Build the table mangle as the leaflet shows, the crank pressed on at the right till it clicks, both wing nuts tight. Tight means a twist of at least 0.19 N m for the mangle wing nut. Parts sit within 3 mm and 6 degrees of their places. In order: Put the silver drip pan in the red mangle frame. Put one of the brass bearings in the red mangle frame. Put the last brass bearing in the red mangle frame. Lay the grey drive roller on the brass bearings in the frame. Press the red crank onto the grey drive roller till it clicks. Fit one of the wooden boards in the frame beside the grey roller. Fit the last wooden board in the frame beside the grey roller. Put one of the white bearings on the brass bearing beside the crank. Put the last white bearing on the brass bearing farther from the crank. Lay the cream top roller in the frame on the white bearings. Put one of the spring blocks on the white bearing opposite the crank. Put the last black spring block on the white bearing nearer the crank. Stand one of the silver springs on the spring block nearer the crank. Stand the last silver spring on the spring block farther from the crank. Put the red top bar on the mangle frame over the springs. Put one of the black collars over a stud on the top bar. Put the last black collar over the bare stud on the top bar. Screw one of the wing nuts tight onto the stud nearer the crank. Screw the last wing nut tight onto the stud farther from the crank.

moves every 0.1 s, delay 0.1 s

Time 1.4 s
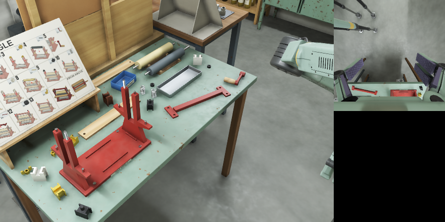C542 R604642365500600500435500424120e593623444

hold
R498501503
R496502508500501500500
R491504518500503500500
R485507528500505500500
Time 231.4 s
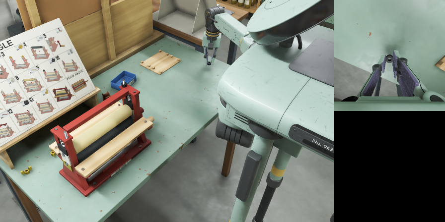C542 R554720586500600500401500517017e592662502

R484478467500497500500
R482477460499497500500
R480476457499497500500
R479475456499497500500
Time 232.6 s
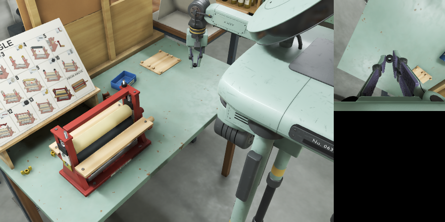C542 R531689533500600501400500503017e609644490

R478475455499496500500
R479475456499497500500
R479474455499497500500
R479474455499497501500
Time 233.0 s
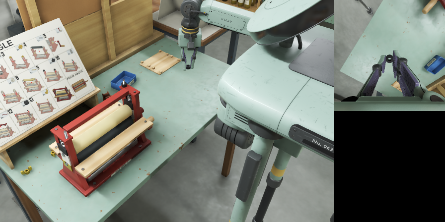C542 R523678514501600502400501498017e606637489

R478475456499496501500
R477475455499496500500
R476476455499496500500e479484505
R474480457499497500500e473492512
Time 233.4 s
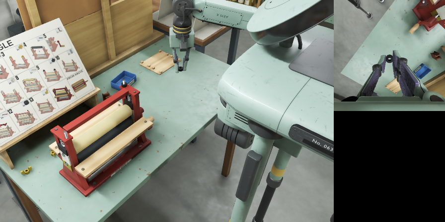C542 R514667495500600502400500493017e600629489

R470485458499497500500
R465490459499496500500
R462494460499496501500
R461497461499496501500e453494513
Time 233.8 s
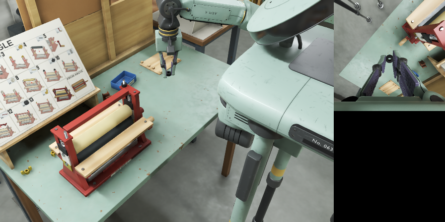C542 R501662477501600501401501488017e585623493

R460498462499496501500e447499514
R459498462499496501500e442503513
R459498461499496501500e442500507
R460498461499496501500e440503504
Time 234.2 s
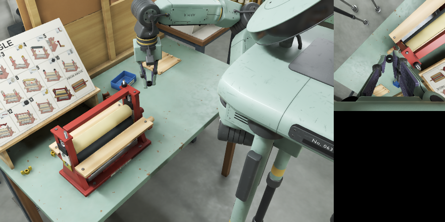C542 R485661461500600501402501482017e561623497

R460498461500497501500e440502499
R461498462500497501500e439507496
R461498462500496501500e442503489
R460499461499496500500
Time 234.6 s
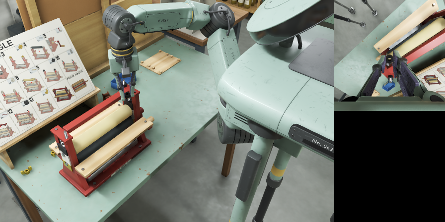C542 R469660444500600501403500477017e535624495

R460498462500496501500e448499479
R460498462500496501500e447506478
R460498462500496501500e450504474
R461498463500496501500
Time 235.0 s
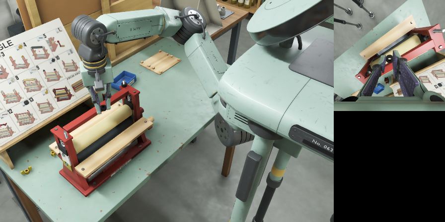C542 R452659427501600500404501472017e512624484

R462498463500497501500
R465498466499497501500
R470499472500497502500
R478499480500498502500
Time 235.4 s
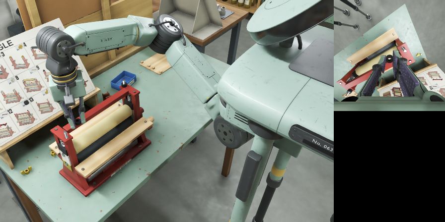C542 R437659412501600500406501467017e497624470

R486499488500499501500
R493499496
hold
hold
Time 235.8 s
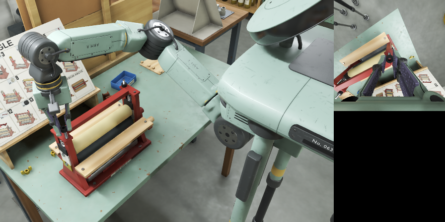C542 R432658407500600501406500466017e494624466

hold
R501501500499499500500
R501502500
R501504500
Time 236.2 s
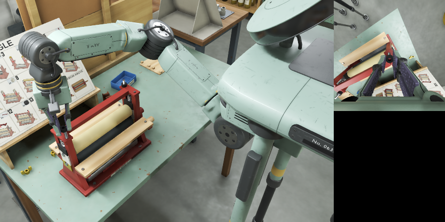C542 R432659407500600500406500465017e495624467

R501505500
R500507500
R500509500
R500512500
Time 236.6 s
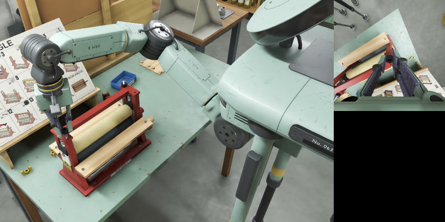C542 R432661407500600500406500465017e495625468

R500513500
R500509500
R500506500
R500503500
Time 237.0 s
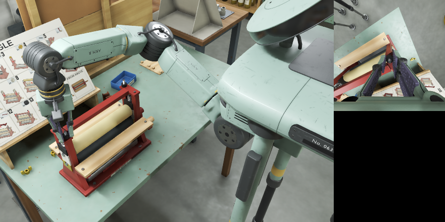C542 R432665407500600500406500465017e494627469

hold
hold
R500500500500500500512
hold
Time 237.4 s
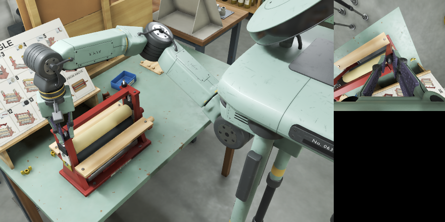C542 R432666407500600500406500465017e494627469

hold
hold
hold
hold
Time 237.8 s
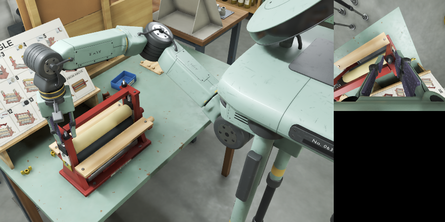C542 R432666407500600500406500465029e494627469

R500494500
R500486500500500500511
R500474500
R500467500
R501472500
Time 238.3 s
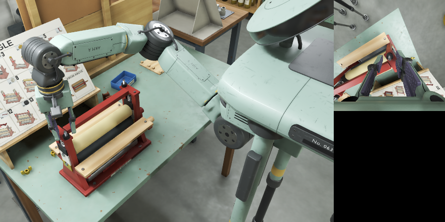C542 R432658407500600500406500465040e495623466

R500480500
R500491500
R500497500
hold
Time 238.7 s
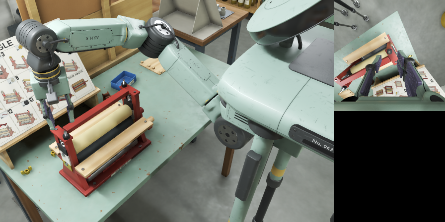C542 R432651407500600500406500465040e495621464

hold
B503499500
B514495500
B529490500
B542486500
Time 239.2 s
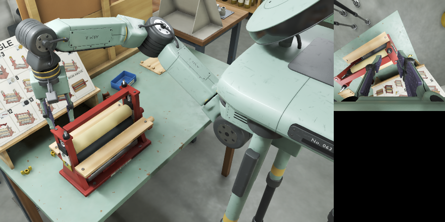C542 R431651410500600500406500465040e492621469

B551483500
B555482500
B554483501
B547485501
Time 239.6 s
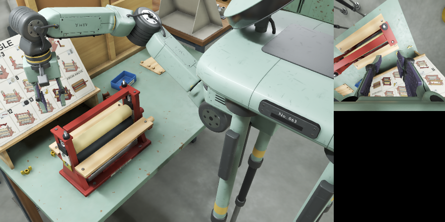C542 R419651430500600500406500465040e480621489

B534489500
B519493500
hold
hold
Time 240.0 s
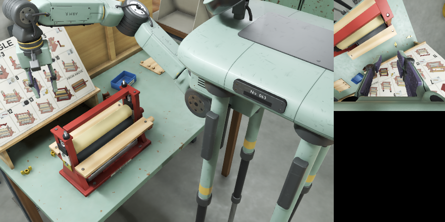C542 R411651441500600499406500465040e474621498

hold
hold
hold
hold
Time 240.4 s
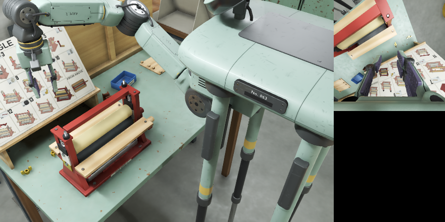C542 R412651440500600500406500465040e474621498

hold
R499505500500502500500
R498513500500504500500
R496524500500508500500
